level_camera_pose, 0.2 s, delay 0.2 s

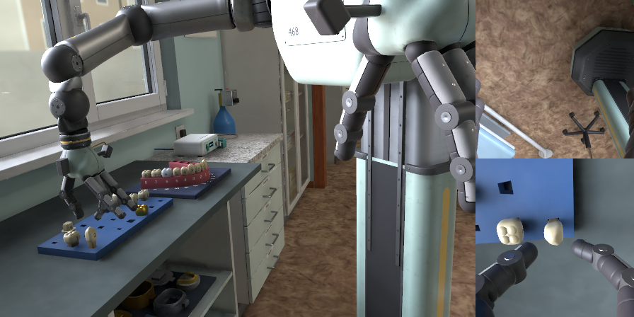R -346 305 830, 0 100 0, 94 0 -34, 29, tips 0 -25 144, 23 101 131, 0 22 146, -23 102 130. L 132 92 323, 0 100 0, -43 0 90, 126, tips 0 76 145, 23 -74 147, 0 -74 147, -23 -74 147. Base. Camera 403, -2 24 97, 100 7 0
R413576457500600500594500466029t500500500i500500500m500500500r500500500 L533523331500600500457500590126t500500500i500500500m500500500r500500500 B500500500

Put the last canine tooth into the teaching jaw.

R413578456499600500594501466030i500503497r500499500
